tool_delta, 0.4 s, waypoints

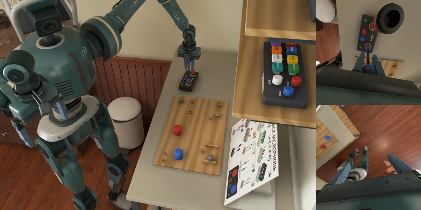R -338 618 567, 0 100 0, -60 0 -80, 110. L 107 1006 1318, 1 100 0, 94 -1 -34, 24. Base. Camera 1152, -4 69 72, 100 6 0

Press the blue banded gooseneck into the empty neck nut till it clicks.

R500501501 L500500499500499500517 B500500500
